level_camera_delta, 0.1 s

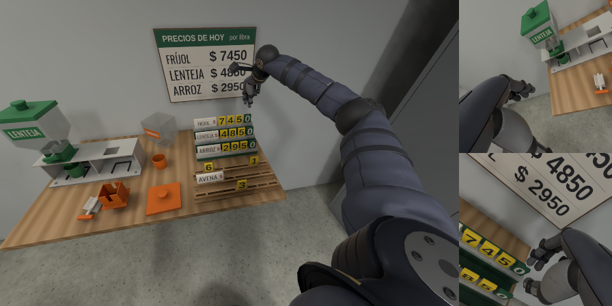R 81 314 693, 0 100 2, -20 -2 98, 17, tips 15 31 124, 23 63 126, 7 63 125, -10 41 66, -21 39 59. L -533 201 119, 0 100 0, 51 0 -86, 96, tips 15 12 123, 21 -106 124, 4 -106 125, -13 -107 122, -28 -104 102. Base. Head -31 41. Camera 1346, 0 65 76, 100 0 0

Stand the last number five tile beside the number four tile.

R539490466499500500501t500500500i500499500r500500500l500500500 L500500500500500500500 B500500500
